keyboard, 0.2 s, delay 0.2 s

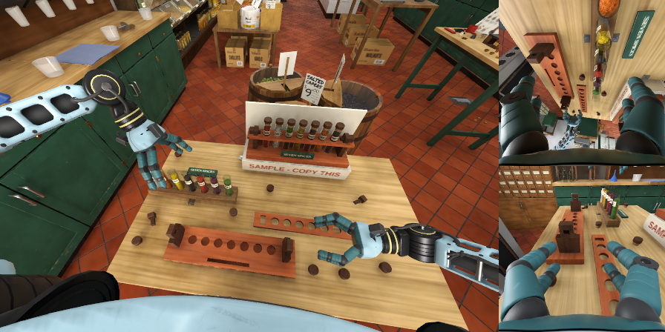R 195 500 138, -96 27 12, 12 0 99, 70, tips 19 -43 131, 19 43 132, -19 43 131, -19 -43 131. L -214 390 300, 38 90 -21, 20 14 97, 112, tips 19 72 128, 19 -73 128, -19 -72 128, -19 72 128. Base. Head 7 52. Camera 589, 0 79 61, 100 0 0

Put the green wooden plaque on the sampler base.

L> d3 f3 w13 i4 e14 j1
